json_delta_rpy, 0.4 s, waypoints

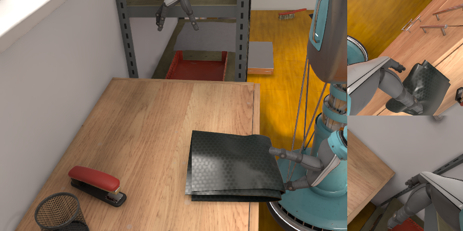R 566 42 961, 0 0 -100, 100 0 0, 96, tips 15 -12 123, 21 106 124, 4 106 125. L 264 501 816, 99 0 -11, 11 0 99, 96, tips 15 12 123, 21 -102 125, 4 -106 125. Camera 333 1090 1411, 20 -78 -60, -98 -20 -8

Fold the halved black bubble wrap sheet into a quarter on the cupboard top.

{"right": {"position": {"x": 0.0, "y": -0.1, "z": 0.0}}, "left": {"position": {"x": -7.0, "y": 0.4, "z": -0.1}, "rotation": {"roll": 0.0, "pitch": 0.1, "yaw": 0.0}, "thumb": {"thumb_x": 0.6, "thumb_y": -0.7, "thumb_z": -0.3}, "index": {"index_x": 0.1, "index_y": -3.3, "index_z": -1.2}, "middle": {"middle_x": 0.0, "middle_y": -0.1, "middle_z": -0.1}}}
